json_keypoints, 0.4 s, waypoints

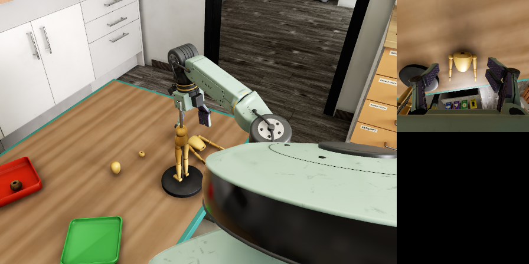R 827 -80 64, -15 -8 -98, 48 -88 0, 98. Base. Camera 2 191 741, 74 -26 -62, -32 -95 1
{"arm": {"points": [845.3, -70.0, 182.6, 798.6, -28.1, 64.5, 855.4, -131.6, 64.4]}, "base": [0.0, 0.0, 0.000]}

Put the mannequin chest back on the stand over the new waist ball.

{"arm": {"points": [839.2, -73.2, 138.7, 793.9, -33.7, 20.5, 848.0, -132.5, 20.4]}, "base": [0.1, -0.1, 0.000]}
